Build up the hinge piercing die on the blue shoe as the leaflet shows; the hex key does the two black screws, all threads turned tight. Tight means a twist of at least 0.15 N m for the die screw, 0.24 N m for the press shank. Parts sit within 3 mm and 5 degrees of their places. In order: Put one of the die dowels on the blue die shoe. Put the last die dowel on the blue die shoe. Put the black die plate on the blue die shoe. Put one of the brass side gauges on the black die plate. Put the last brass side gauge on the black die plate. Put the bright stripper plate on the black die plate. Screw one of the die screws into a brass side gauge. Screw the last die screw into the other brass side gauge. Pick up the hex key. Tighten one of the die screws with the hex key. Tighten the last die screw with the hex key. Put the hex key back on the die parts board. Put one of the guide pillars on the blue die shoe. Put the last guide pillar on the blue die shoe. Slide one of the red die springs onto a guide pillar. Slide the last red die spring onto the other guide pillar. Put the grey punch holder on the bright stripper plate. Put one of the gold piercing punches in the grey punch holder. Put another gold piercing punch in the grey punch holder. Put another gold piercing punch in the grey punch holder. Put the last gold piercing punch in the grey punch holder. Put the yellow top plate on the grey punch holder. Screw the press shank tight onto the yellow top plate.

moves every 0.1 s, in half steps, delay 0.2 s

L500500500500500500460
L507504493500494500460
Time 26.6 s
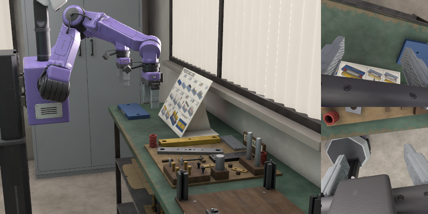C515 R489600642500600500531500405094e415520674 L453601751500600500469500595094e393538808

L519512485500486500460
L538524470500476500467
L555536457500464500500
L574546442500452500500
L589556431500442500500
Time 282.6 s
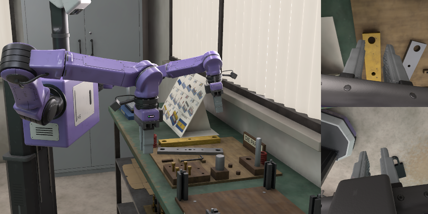C515 R487609538500600500531500405022e406542520 L562620691517599499500499400032e485586736

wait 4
B500500496
B500500486
B500500470
R497500497 L500500497 B500500453
L500500494 B500500440
R496500496 B500500431
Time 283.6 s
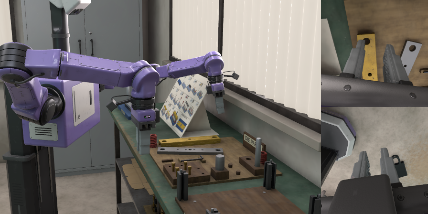C515 R483609534500600500527500404022e402542520 L564620685517599499497499400032e489586733

L499500496500502500500 B500500426
B500500424
B500500427
B500500434
B500500445
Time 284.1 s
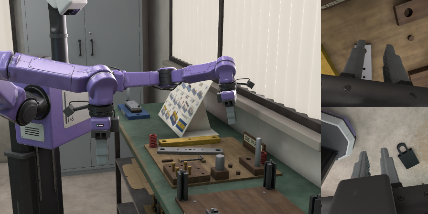C515 R454609516500600500503500400022e372542521 L570620642516599495472499404032e508586707

L500500503 B500500458
L501500504 B500500473
R503500503 L503500506 B500500488
R504500502 L503500506500498500500
R504500502
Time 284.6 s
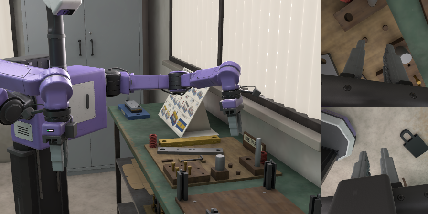C515 R431609507500600500485500401022e350542527 L567620610515599492455499411032e518586686

hold
hold
hold
L516496496
L536494494
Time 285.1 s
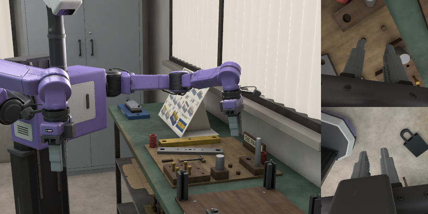C515 R431609507500600500485500401022e350542527 L567620610515599492455499411032e518586685

L560490488
L577486483501502499500
L581484482500502497500
L577488483
L557500488
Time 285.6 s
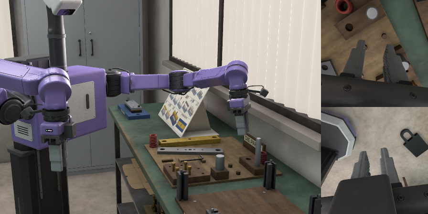C515 R431609507500600500485500401022e350542527 L575619609514599492455499411032e519584679

L540510493
L521514497
hold
hold
hold
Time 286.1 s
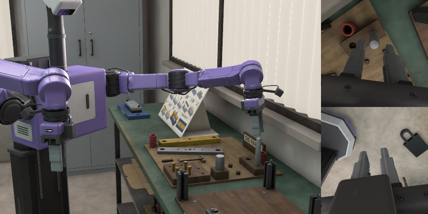C515 R431609507500600500485500401022e350542527 L586619606515599492454500411032e518582667

hold
L501514499
L501528499
L501542499
L501546499
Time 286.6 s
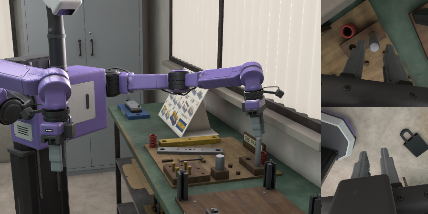C515 R431609507500600500485500401022e350542527 L586620606516598492454500411032e518582667

L500542500
L500532500
L500520500
hold
hold
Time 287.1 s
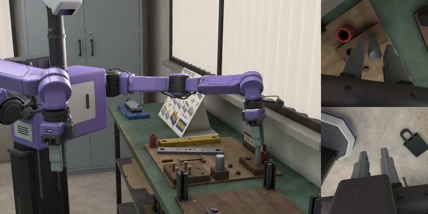C515 R431609507500600500485500401022e350542527 L586629606515598492455500411032e518586668

hold
L500500500500502500468
hold
hold
hold
hold
